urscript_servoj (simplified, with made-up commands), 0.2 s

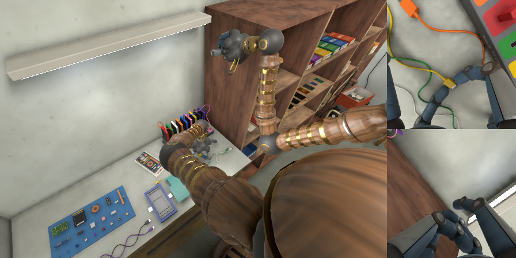R joints -12 31 8 135 -7 -99 -2, 749 -207 640, 91 0 -42, 42 0 91, 0, tips 0 33 117, 17 0 179, 1 -8 152, -17 0 179. L joints 4 59 -106 53 71 -60 -113, 681 -59 0, 1 0 -100, 99 13 1, 24, tips 0 22 162, 146 0 157, 0 -22 162, -146 0 157. Torso joints 642. Base. Camera 138 368 1020, 55 -38 -74, -59 -81 -3
right: servoj([-0.2113, 0.5332, 0.1416, 2.3486, -0.1154, -1.7339, -0.0427])
right: rq_move(255)
right: set_thumb([0.000, 0.033, 0.117])
right: set_index([0.017, 0.000, 0.179])
right: set_middle([0.001, -0.008, 0.152])
right: set_ring([-0.017, 0.000, 0.179])
left: servoj([0.0628, 1.0321, -1.8486, 0.9325, 1.2436, -1.0437, -1.9705])
left: rq_move(224)
left: set_thumb([0.000, 0.022, 0.162])
left: set_index([0.146, 0.000, 0.157])
left: set_middle([0.000, -0.022, 0.162])
left: set_ring([-0.146, 0.000, 0.157])
set_torso([0.642])
set_base([0.000, 0.000, 0.0000])

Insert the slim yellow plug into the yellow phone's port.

right: servoj([-0.2109, 0.5347, 0.1417, 2.3453, -0.1152, -1.7330, -0.0430])
right: set_thumb([0.000, 0.035, 0.122])
right: set_index([0.018, 0.000, 0.179])
right: set_middle([0.000, -0.020, 0.140])
left: servoj([0.0536, 1.0269, -1.8440, 0.9121, 1.2520, -1.0415, -1.9869])
left: set_thumb([0.000, 0.020, 0.163])
left: set_middle([0.000, -0.020, 0.163])
set_base([0.000, 0.000, 0.0001])
